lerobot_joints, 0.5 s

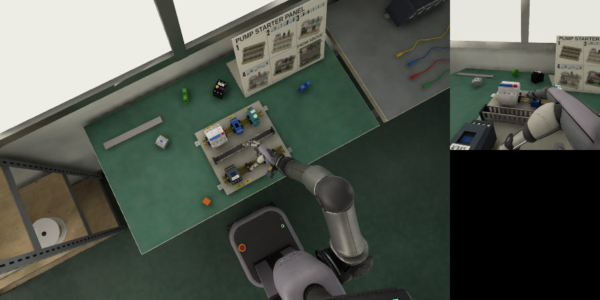R joints 135 -2 -3 123 -38 49 73, 504 -59 117, 18 71 -68, 97 -24 0, 81, tips 13 -11 103, 20 89 104, 5 89 106, -8 34 55. Torso joints 806. Base. Camera 410 97 1204, 15 -8 -99, -45 -89 0
{"j1.pos": 135.5, "j2.pos": -2.1, "j3.pos": -2.9, "j4.pos": 123.2, "j5.pos": -38.0, "j6.pos": 48.7, "j7.pos": 73.1, "grip.pos": 100, "thumb_x.pos": 12.7, "thumb_y.pos": -10.9, "thumb_z.pos": 103.1, "index_x.pos": 20.3, "index_y.pos": 89.3, "index_z.pos": 104.2, "middle_x.pos": 5.3, "middle_y.pos": 88.9, "middle_z.pos": 105.7, "ring_x.pos": -8.2, "ring_y.pos": 34.0, "ring_z.pos": 55.2, "t1.pos": 805.6, "forward.pos": 0.0, "left.pos": 0.0, "turn_left.pos": 0.0}

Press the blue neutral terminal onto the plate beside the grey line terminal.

{"j1.pos": 131.5, "j2.pos": 4.5, "j3.pos": -12.8, "j4.pos": 114.3, "j5.pos": -27.7, "j6.pos": 43.2, "j7.pos": 76.4, "grip.pos": 100, "thumb_x.pos": 12.4, "thumb_y.pos": -11.6, "thumb_z.pos": 103.3, "index_x.pos": 20.4, "index_y.pos": 89.5, "index_z.pos": 104.5, "middle_x.pos": 5.3, "middle_y.pos": 89.1, "middle_z.pos": 105.7, "ring_x.pos": -8.2, "ring_y.pos": 34.0, "ring_z.pos": 55.3, "t1.pos": 805.5, "forward.pos": 0.0, "left.pos": 0.0, "turn_left.pos": 0.0}
